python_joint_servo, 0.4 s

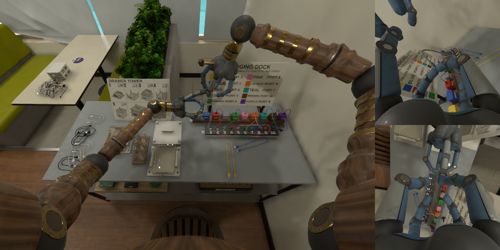R joints 45 89 -84 105 96 -83 92, 684 -124 389, 3 23 -97, 85 -52 -10, 56, tips 0 -38 179, 38 0 179, 0 37 179, -37 0 179. L joints 39 38 -75 80 126 -58 1, 690 -94 256, -1 -100 0, -100 1 0, 0, tips 0 8 162, 115 0 177, 0 -9 163, -115 0 177. Torso joints 510. Base. Head 0 54. Camera 111 0 885, 58 0 -81, 0 -100 0
right.servo_j([0.778, 1.558, -1.475, 1.825, 1.671, -1.445, 1.609])
right.gripper.move(0.056)
right.move_thumb(0.000, -0.038, 0.179)
right.move_index(0.038, 0.000, 0.179)
right.move_middle(0.000, 0.037, 0.179)
right.move_ring(-0.037, 0.000, 0.179)
left.servo_j([0.685, 0.666, -1.306, 1.396, 2.198, -1.007, 0.017])
left.gripper.move(0.000)
left.move_thumb(0.000, 0.008, 0.162)
left.move_index(0.115, 0.000, 0.177)
left.move_middle(0.000, -0.009, 0.163)
left.move_ring(-0.115, 0.000, 0.177)
torso.move(0.510)
base.move(0.000, 0.000, 0.000)
head.move(-0.002, 0.942)

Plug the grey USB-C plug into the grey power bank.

right.servo_j([0.754, 1.486, -1.530, 1.831, 1.575, -1.386, 1.631])
left.servo_j([0.687, 0.666, -1.306, 1.398, 2.197, -1.005, 0.019])
left.move_thumb(0.000, 0.003, 0.157)
left.move_middle(0.000, 0.000, 0.156)
head.move(-0.001, 0.943)
